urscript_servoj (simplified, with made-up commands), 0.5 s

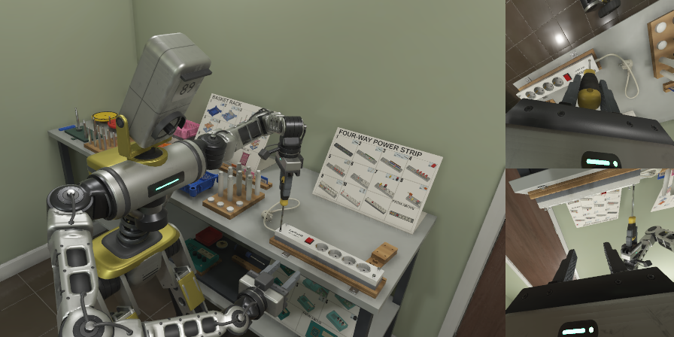R joints 71 30 -97 94 15 26 -128, 426 105 146, 1 100 0, -100 1 -1, 50. L joints 76 95 -51 135 109 -107 -88, 255 348 215, 0 0 -100, -76 65 0, 33. Torso joints 366. Base. Camera 774 -537 793, -53 72 -45, 79 61 5
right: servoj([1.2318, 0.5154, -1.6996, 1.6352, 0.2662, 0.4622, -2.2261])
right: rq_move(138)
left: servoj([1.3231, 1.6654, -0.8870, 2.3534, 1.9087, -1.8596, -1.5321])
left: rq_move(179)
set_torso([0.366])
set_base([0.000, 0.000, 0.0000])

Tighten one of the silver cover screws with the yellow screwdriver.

right: servoj([1.2320, 0.5145, -1.6999, 1.6340, 0.2662, 0.4623, -2.2257])
left: servoj([1.3172, 1.6691, -0.8909, 2.3558, 1.9028, -1.8517, -1.6779])
left: rq_move(202)
